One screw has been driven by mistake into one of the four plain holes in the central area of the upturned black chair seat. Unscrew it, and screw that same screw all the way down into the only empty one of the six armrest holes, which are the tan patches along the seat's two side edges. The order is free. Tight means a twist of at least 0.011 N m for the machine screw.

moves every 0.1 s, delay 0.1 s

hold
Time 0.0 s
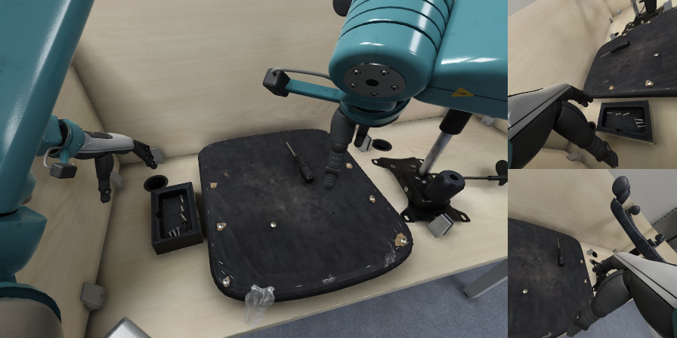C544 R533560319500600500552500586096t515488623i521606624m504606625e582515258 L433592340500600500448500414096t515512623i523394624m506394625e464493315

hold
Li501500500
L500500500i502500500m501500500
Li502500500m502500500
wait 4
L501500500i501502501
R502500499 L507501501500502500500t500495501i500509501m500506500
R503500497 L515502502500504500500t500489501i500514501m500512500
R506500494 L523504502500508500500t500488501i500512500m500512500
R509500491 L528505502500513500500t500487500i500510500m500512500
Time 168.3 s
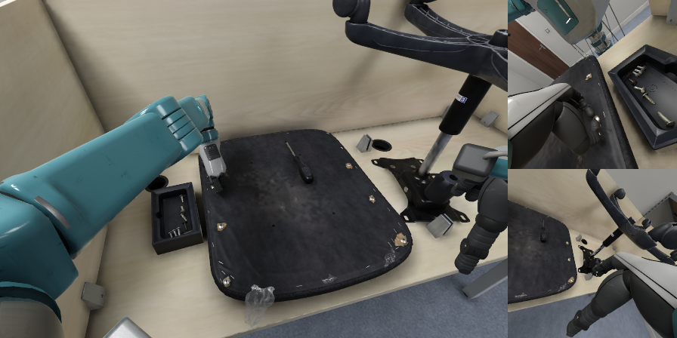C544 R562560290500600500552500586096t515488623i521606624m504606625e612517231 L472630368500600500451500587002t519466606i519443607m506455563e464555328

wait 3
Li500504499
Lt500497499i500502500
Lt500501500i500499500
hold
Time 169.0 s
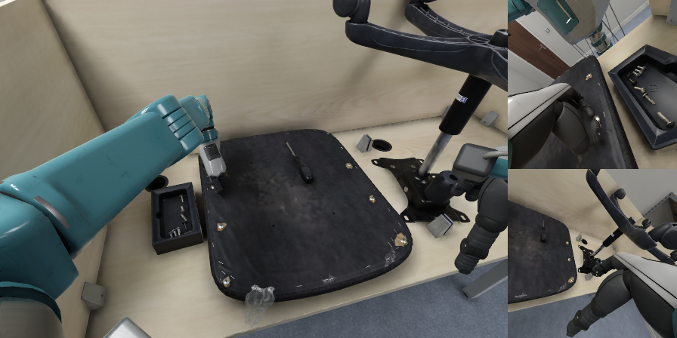C544 R562560290500600500552500586096t515488623i521606624m504606625e612517231 L472630368500600500451500587002t518466606i519443607m506455563e464554328

Lt500502500i500497500
Lt500503500i500497500
Lt500503500i500497500
Li500498500
hold
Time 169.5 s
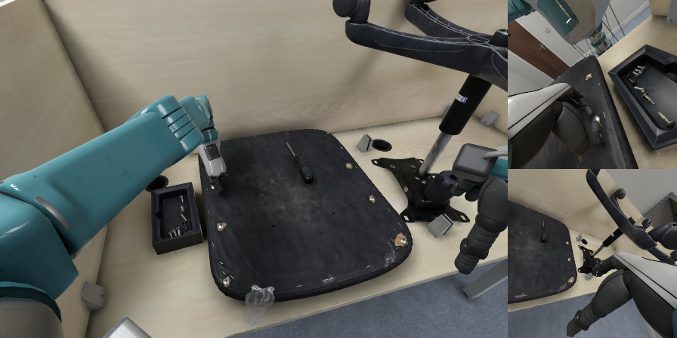C544 R562560290500600500552500586096t515488623i521606624m504606625e612517231 L472630368500600500451500587007t518469606i519440607m506455563e464554328

L499500500500491500500i500499500
L498500500500477500500
L499500501500467500500
L499500501500465500500i499498500m500501502
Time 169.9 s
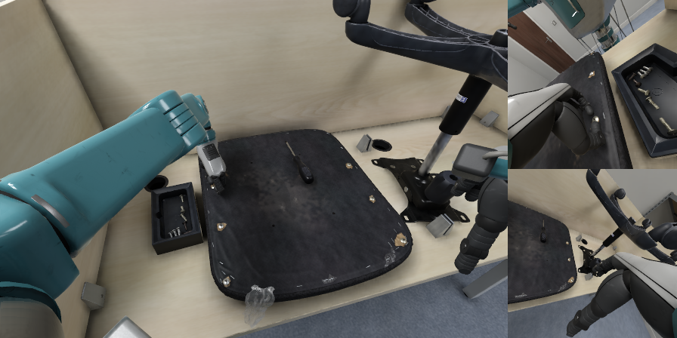C544 R562560290500600500552500586096t515488623i521606624m504606625e612517231 L471630368500600500433500574008t518470606i519439607m506455563e468549328

L499500501500475500500m500501503
Lm500501504
L500500500500498500500m500500505
Lm500500505
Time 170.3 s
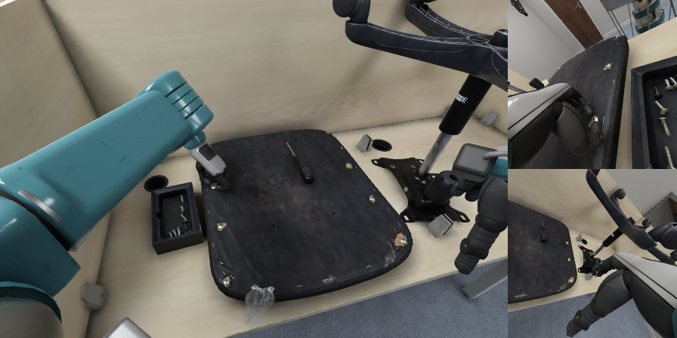C544 R562560290500600500552500586096t515488623i521606624m504606625e612517231 L471630368500600500415500552008t518470606i518437607m506456566e469545328

hold
Lm500500503
Lt499500500m500500503
hold
Lm500500502
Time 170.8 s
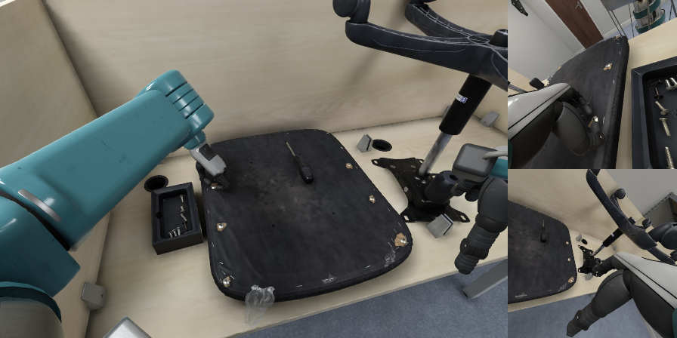C544 R562560290500600500552500586096t515488623i521606624m504606625e612517231 L471630368500600500415500552008t517470606i518437607m506457573e469545328

hold
Lt500499500m500500501
L500500500500484500500i500501500
L501501500500461500500i500500501
L500501500500447500500i500501500
L499501501500443500500t500497499i500502499m500500498
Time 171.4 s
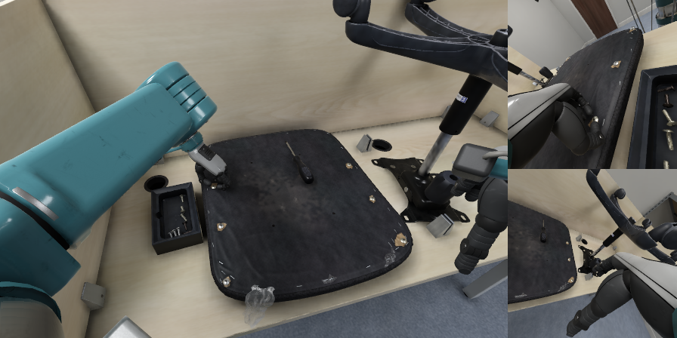C544 R562560290500600500552500586096t515488623i521606624m504606625e612517231 L471630368500600500402500518007t517469606i518437607m506457574e473538327

L498501501500443500500t501495499i501504499m500500497
L498501500500444500500i500503499m500500497
L499501499500444500500t501501500i500498501m500500499
L500501499500444500500m500500502e523481485
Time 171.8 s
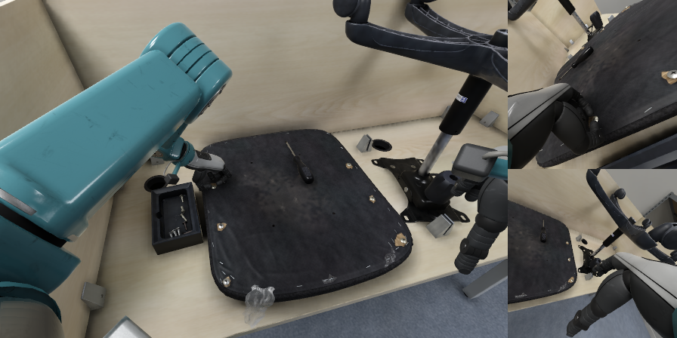C544 R562560290500600500552500586096t515488623i521606624m504606625e613517231 L470630369500600500421500438003t517467606i518440606m507457571e481527323

L500502499500449500500t501502501
L499502499500470501500t500502501i499499501m500500503
L499501499500490501500i499499502
hold
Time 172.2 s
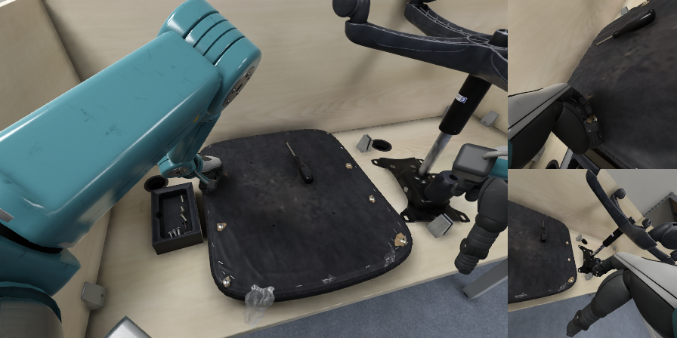C544 R562560290500600500552500586096t515488623i521606624m504606625e612517231 L470630368500600500468500405006t518468606i518438607m507457574e487523319

L500502501
Lt500499500
L500500500500500500500t500499500
hold
hold
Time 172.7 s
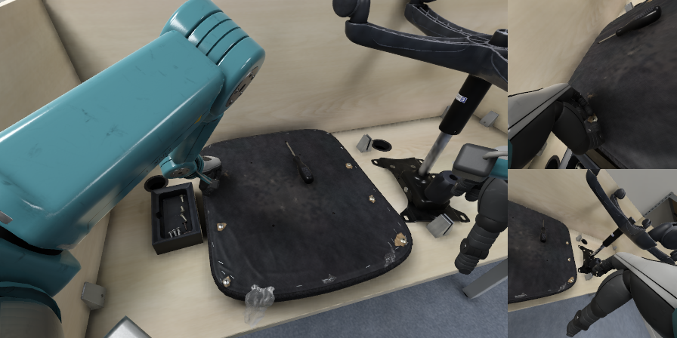C544 R562560290500600500552500586096t515488623i521606624m504606625e612517231 L470630368500600500470500405006t518469607i518438608m507457574e488523318

Li500499501
hold
L500501501500500500500
L500501501500497500500
L501501501500493500500i499499500e508502495
L501501501500491500500
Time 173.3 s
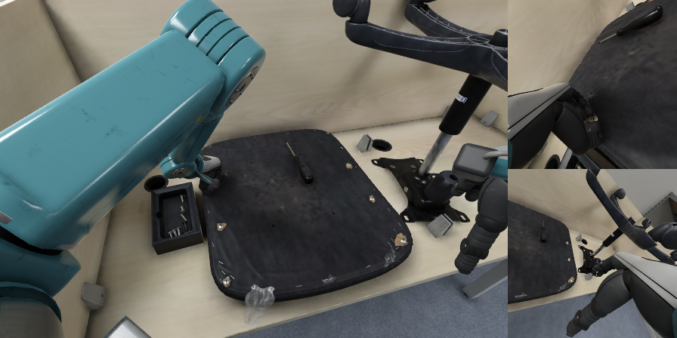C544 R562560290500600500552500586096t515488623i521606624m504606625e612517231 L470630368500600500473500404006t518468607i518438608m507457574e489523317

L500502501500490500500
L500502500500490500500e511504493
L500502499500490500500
L500502499500490500500
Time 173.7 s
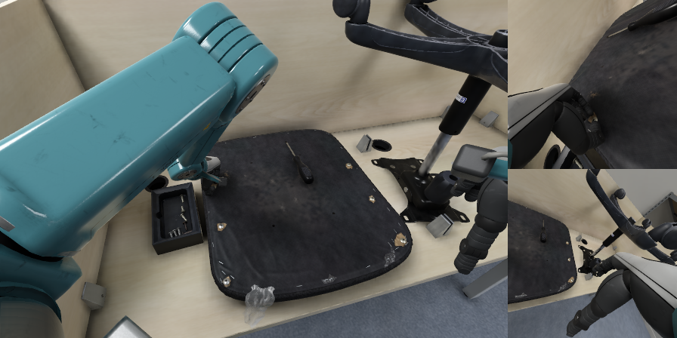C544 R562560290500600500552500586096t515488623i521606624m504606625e612517231 L470630368500600500487500401006t518468606i518438607m507457574e493524315

L499502500500491500500t500498500i500501501
L499502500499494501500t500496500i500504501
hold
Lt500501500i501505500
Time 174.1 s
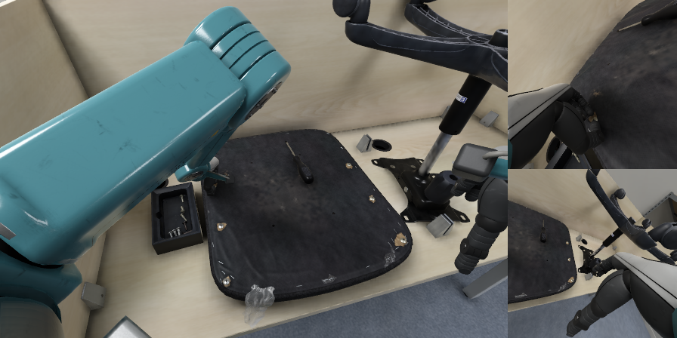C544 R562560290500600500552500586096t515488623i521606624m504606625e612517231 L470630368500600500498500400003t518467607i518440608m507457574e494524314

L500503500500500500500i501505500
Li501505500
L500502499i500504501
Lt500498499i500500499
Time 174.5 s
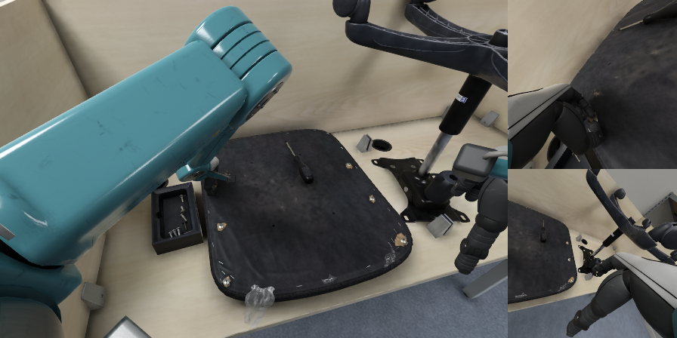C544 R562560290500600500552500586096t515488623i521606624m504606625e612517231 L470630369500600501498501400002t518468607i519445608m507457574e494524314

Lt500495498i500502498m500500498
Lt501493497i501504497m500500497
L500502500500503500500t501495498m500500497
L500502501500522500500m500500497e485502512
L501502501500545500500m500500497e468500523
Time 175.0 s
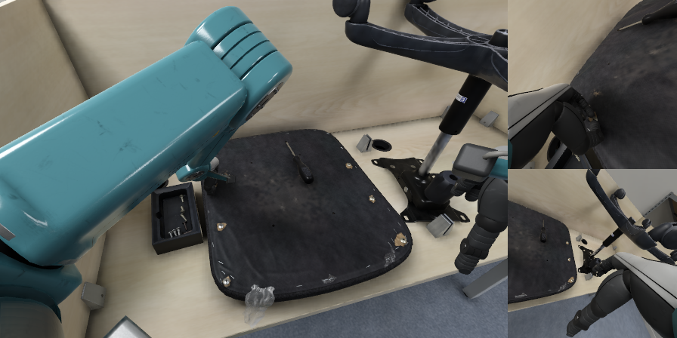C544 R562560290500600500552500586096t515488623i521606624m504606625e612517231 L470630368500600501493501400001t518467606i519443607m507457571e492524316

L502502502500557500500m500500497
L502502501500560500500
L502502501500561500500t498495497m500500497
L502502501499561500500t499494498i500503500m500500497
